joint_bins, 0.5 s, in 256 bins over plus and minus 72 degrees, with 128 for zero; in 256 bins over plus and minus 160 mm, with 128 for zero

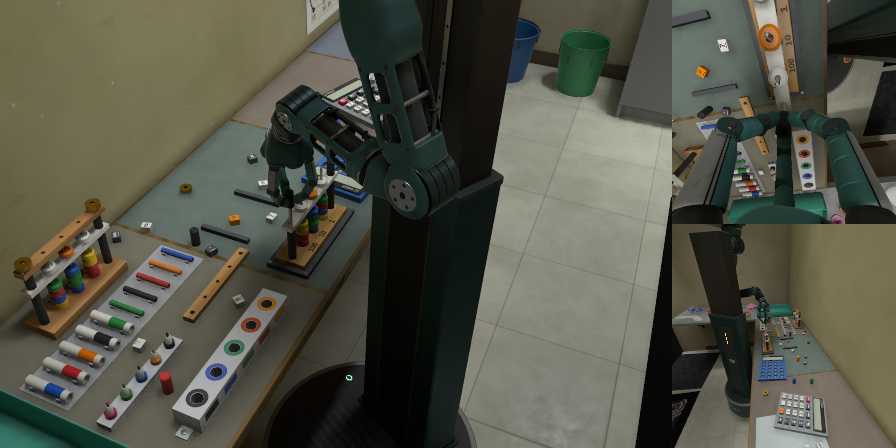R joints 80 -32 133 -15 -64 -158, 86 -182 180, 0 0 -100, 18 98 0, 12, tips 0 -14 152, 12 7 152, -12 7 152. Torso joints 829. Base. Camera 654 757 1008, -45 -63 -63, -81 59 0

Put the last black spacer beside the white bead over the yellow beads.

125 128 116 123 139 134 0 128 129 128 128 127 128 128 128 128 128 128 128 128
